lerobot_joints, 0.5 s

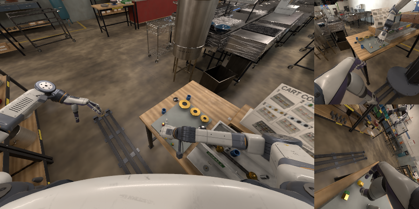R joints 39 44 -87 117 21 -44 10, 385 -60 854, 25 -8 -97, 30 95 0, 17, tips 15 24 125, 16 69 125, 6 44 75, -10 40 66, -22 39 60. L joints 38 67 -43 77 119 -87 -52, 442 391 1012, -44 -23 -87, -47 88 0, 96, tips 15 12 123, 21 -106 124, 4 -106 125, -13 -107 122, -28 -104 102. Torso joints 821. Base. Head 0 52. Camera 125 0 1525, 62 0 -79, 0 -100 0
{"right_j1.pos": 39.3, "right_j2.pos": 44.3, "right_j3.pos": -86.6, "right_j4.pos": 117.2, "right_j5.pos": 21.4, "right_j6.pos": -43.7, "right_j7.pos": 10.0, "right_grip.pos": 18, "right_thumb_x.pos": 15.1, "right_thumb_y.pos": 23.9, "right_thumb_z.pos": 124.6, "right_index_x.pos": 15.6, "right_index_y.pos": 68.9, "right_index_z.pos": 125.0, "right_middle_x.pos": 6.2, "right_middle_y.pos": 43.5, "right_middle_z.pos": 74.5, "right_ring_x.pos": -9.9, "right_ring_y.pos": 40.0, "right_ring_z.pos": 66.4, "right_little_x.pos": -21.5, "right_little_y.pos": 39.0, "right_little_z.pos": 59.9, "left_j1.pos": 37.8, "left_j2.pos": 66.9, "left_j3.pos": -42.6, "left_j4.pos": 77.1, "left_j5.pos": 118.9, "left_j6.pos": -87.2, "left_j7.pos": -52.5, "left_grip.pos": 100, "left_thumb_x.pos": 15.1, "left_thumb_y.pos": 12.0, "left_thumb_z.pos": 123.1, "left_index_x.pos": 21.1, "left_index_y.pos": -105.7, "left_index_z.pos": 124.2, "left_middle_x.pos": 4.0, "left_middle_y.pos": -106.2, "left_middle_z.pos": 125.3, "left_ring_x.pos": -12.5, "left_ring_y.pos": -106.9, "left_ring_z.pos": 121.6, "left_little_x.pos": -28.1, "left_little_y.pos": -104.4, "left_little_z.pos": 102.2, "t1.pos": 820.5, "forward.pos": 0.0, "left.pos": 0.0, "turn_left.pos": 0.0, "pan.pos": -0.1, "tilt.pos": 52.0}

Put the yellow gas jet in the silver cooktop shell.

{"right_j1.pos": 38.0, "right_j2.pos": 43.6, "right_j3.pos": -86.7, "right_j4.pos": 115.0, "right_j5.pos": 20.0, "right_j6.pos": -42.2, "right_j7.pos": 10.2, "right_grip.pos": 18, "right_thumb_x.pos": 15.2, "right_thumb_y.pos": 23.8, "right_thumb_z.pos": 124.6, "right_index_x.pos": 15.6, "right_index_y.pos": 69.6, "right_index_z.pos": 125.6, "right_middle_x.pos": 6.1, "right_middle_y.pos": 43.5, "right_middle_z.pos": 74.6, "right_ring_x.pos": -9.9, "right_ring_y.pos": 40.0, "right_ring_z.pos": 66.5, "right_little_x.pos": -21.3, "right_little_y.pos": 39.0, "right_little_z.pos": 60.0, "left_j1.pos": 37.8, "left_j2.pos": 66.9, "left_j3.pos": -42.6, "left_j4.pos": 77.1, "left_j5.pos": 119.0, "left_j6.pos": -87.2, "left_j7.pos": -52.5, "left_grip.pos": 100, "left_thumb_x.pos": 15.1, "left_thumb_y.pos": 12.0, "left_thumb_z.pos": 123.1, "left_index_x.pos": 21.1, "left_index_y.pos": -105.7, "left_index_z.pos": 124.2, "left_middle_x.pos": 4.0, "left_middle_y.pos": -106.2, "left_middle_z.pos": 125.3, "left_ring_x.pos": -12.5, "left_ring_y.pos": -106.9, "left_ring_z.pos": 121.6, "left_little_x.pos": -28.1, "left_little_y.pos": -104.4, "left_little_z.pos": 102.2, "t1.pos": 820.6, "forward.pos": 0.2, "left.pos": 0.1, "turn_left.pos": 0.0, "pan.pos": -0.1, "tilt.pos": 52.0}
